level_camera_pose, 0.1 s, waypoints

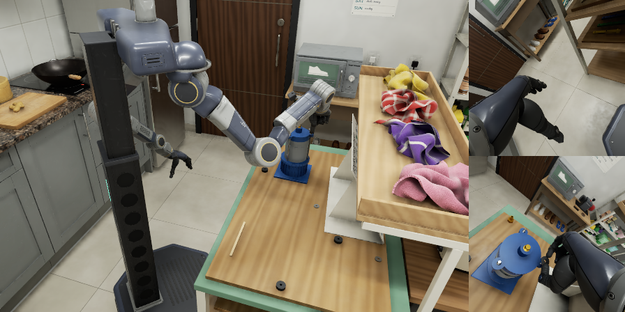R 319 630 1200, 0 100 0, 30 0 95, 6, tips 18 31 106, 18 61 108, 7 45 64, -10 42 57, -22 42 52. L -251 986 1421, 0 100 0, -72 0 -70, 96, tips 15 12 123, 21 -106 124, 4 -106 125, -13 -107 122, -28 -104 102. Base. Camera 1655, 1 53 85, 100 -2 0
R580658550500600500530500595006t500500500i500500500m500500500r500500500l500500500 L437746605500600500428500430096t500500500i500500500m500500500r500500500l500500500 B500500500

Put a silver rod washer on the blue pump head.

R580660550500600500530500595000t500504498i501495498r500499501 L437746605500600500427500431096
